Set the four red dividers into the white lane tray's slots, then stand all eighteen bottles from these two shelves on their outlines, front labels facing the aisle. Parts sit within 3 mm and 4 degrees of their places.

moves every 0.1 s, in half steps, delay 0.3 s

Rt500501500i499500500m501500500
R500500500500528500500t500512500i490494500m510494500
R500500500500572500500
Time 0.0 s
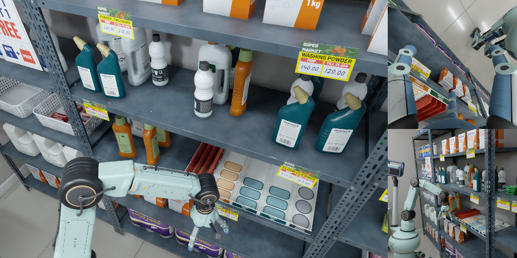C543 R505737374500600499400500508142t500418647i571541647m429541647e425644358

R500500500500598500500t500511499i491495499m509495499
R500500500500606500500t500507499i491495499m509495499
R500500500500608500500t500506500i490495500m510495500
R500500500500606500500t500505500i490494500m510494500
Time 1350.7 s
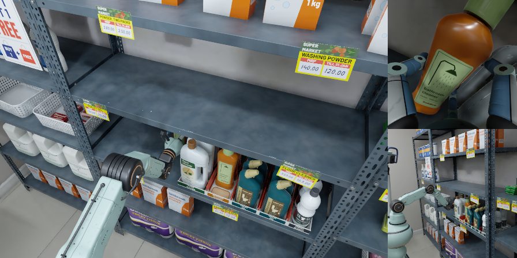C543 R484730496537500593593500463090t500444646i543529646m455528646e442665383

hold
Rt500486500i512507501m489506501
Rt500482498m490506501
Rt500478496i515509499m488507500
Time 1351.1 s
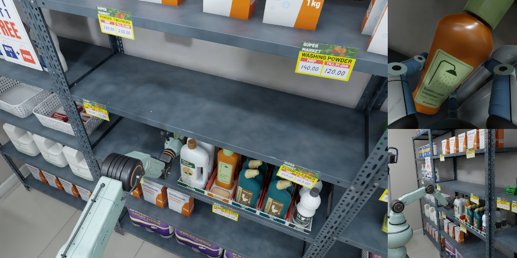C543 R484730495537500593593500463090t500444646i543529646m455528646e442665383

R498504498t500483497i516509497m489506499
Rt500494500i509504499m492504500
R500502500t500503503i505500501m494502500
Rt500508503i503499502m495502500
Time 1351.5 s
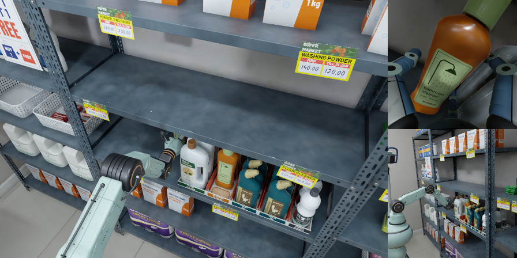C543 R484730495537500593593500463121t500425644i555536647m445534647e442665383

Rt500507502i503499501m494502500
Ri505501500m495503500
Ri505502500m495502500
hold
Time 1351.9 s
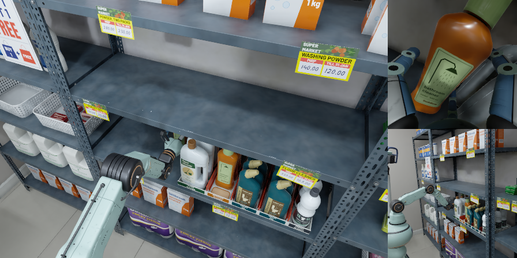C543 R484730495537500593593500463132t500426646i564538647m436537647e442665383

hold
hold
hold
hold
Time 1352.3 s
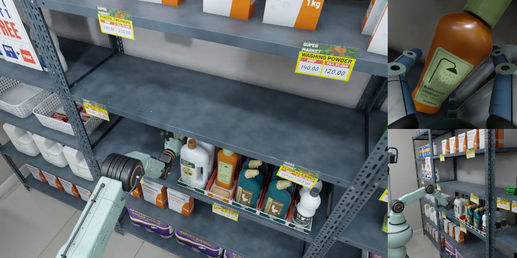C543 R484730495537500593593500463139t500429646i570540647m430540647e442665383

hold
hold
R494500477
R489500455
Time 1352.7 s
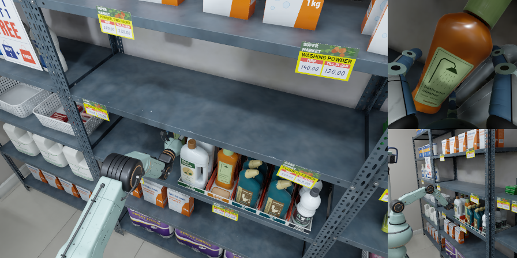C543 R484730495537500593593500463139t500429646i570540647m430540647e442665383

R482498444
R477498437
R469498430500502498500
R466498424
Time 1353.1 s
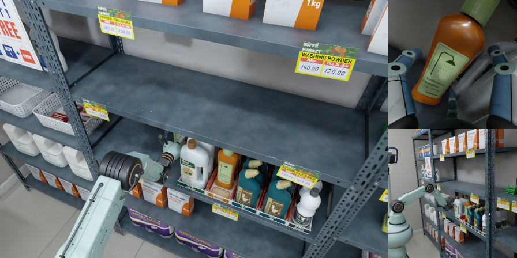C543 R482730490537500593593500463139t500429646i570540647m430540647e442662382

R463496417502502500500
R463496415502504500500
R467496416500504500500
R474496421
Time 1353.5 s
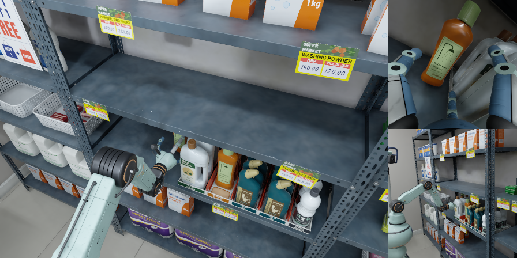C543 R475730473538500592592500462139t500429646i570540647m430540647e440653379

R486498426500502500500
R499498434
R517498439502502500500
R534500443
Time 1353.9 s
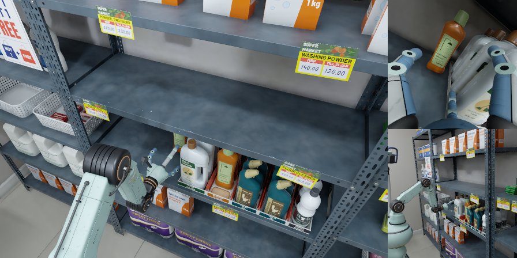C543 R468729454540500592592501460139t500429646i570540647m430540647e437646376

R550500447
R564500449500502500500
R576500450
R584500451
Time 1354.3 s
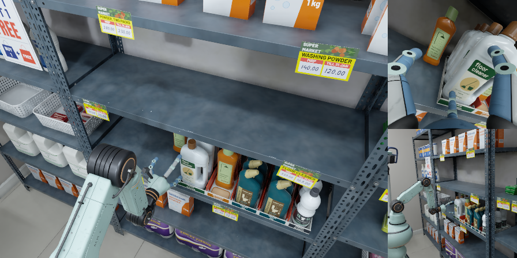C543 R471729443541500591591501459139t500429646i570540647m430540647e441644373

R588502451
R592502452
R594500454
R595500458
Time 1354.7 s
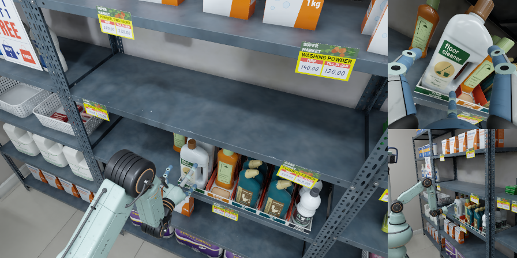C543 R490729430541500591591501459139t500429646i570540647m430540647e455643366

R594502466
R587502475
R570502490502500502500
R548500501
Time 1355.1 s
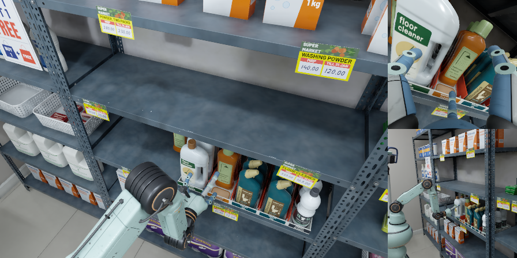C543 R511729420541500591591501459139t500429646i570540647m430540647e469644355

R524500505
hold
R500500502
hold
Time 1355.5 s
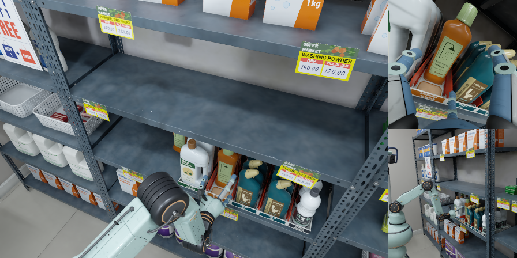C543 R524729418541499591591502459139t500429646i570540647m430540647e477647349

hold
hold
hold
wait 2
Rt500499500i498499499m502499499
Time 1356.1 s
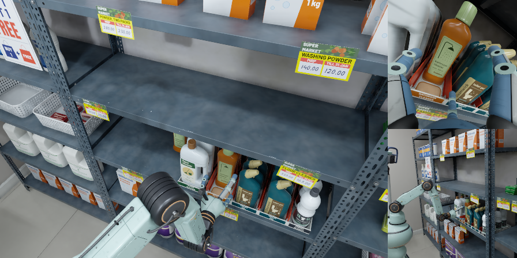C543 R525729418541500591591502459137t500428646i568540647m432539647e477647349

hold
Rt500499500i498498499m503499499
Ri495497500m505498500
Rm504498500
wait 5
R508502519
R516502536500498502500
R520500542
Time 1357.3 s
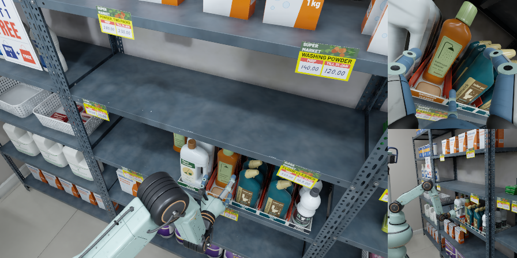C543 R525729418541500591591502459129t500428646i563536647m437537646e477647349

R521498543
R520500542
R520500542
R520500542
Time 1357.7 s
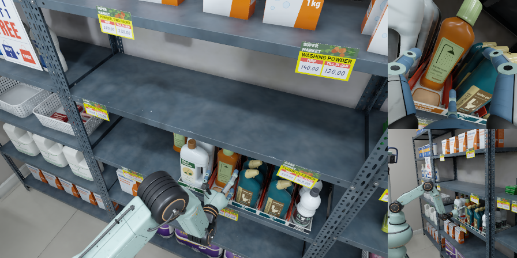C543 R528730426540500592591503460129t500428646i563536647m437537646e476649351

R518500542
R516500538
R513500530
R506500517
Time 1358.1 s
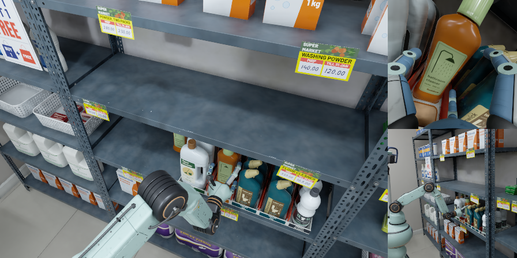C543 R533730435540500591591503460129t500428646i563536647m437537646e476652355

R502500504
R500500500500498500500
hold
hold
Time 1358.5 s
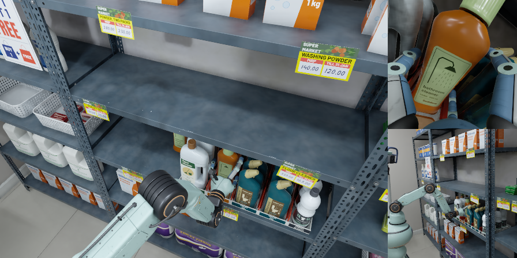C543 R535730441540500591591503460129t500428646i563536647m437537646e475655357

Rt500508500i492495500m508495500
Rt500517502i485491502m515491502
Rt500517502i485491502m515491502
Rt500515500i487493500m513492500
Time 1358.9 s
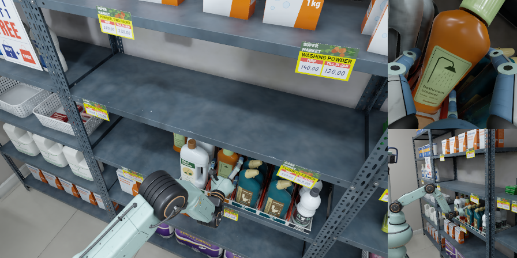C543 R535730441540500592592503460129t500428646i563536647m437537646e476655357

Rt500515500i489493499m511493499
Rt500517500i488492499m512491499
Rt500522498i488488498m514488498
Rt500526498i487486498m515484498
